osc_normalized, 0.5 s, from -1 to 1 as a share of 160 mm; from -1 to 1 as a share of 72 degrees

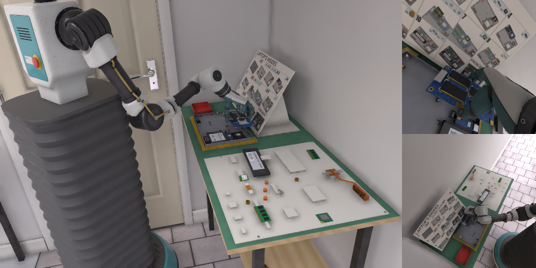R 513 -356 67, 1 -1 -100, 77 -64 1, 79, tips 15 0 124, 24 94 126, 6 94 125, -10 43 56, -22 42 51. Base. Camera -519 -1063 642, 66 59 -46, 64 -77 -7

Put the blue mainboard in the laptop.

[0.290, 0.463, -0.041, 0.000, 0.000, 0.000, -0.35, 0.000, 0.000, 0.000, 0.000, 0.000, 0.000, 0.000, 0.000, 0.000, 0.000, 0.000, 0.000, 0.000, 0.000, 0.000, 0.000, 0.000, 0.000]
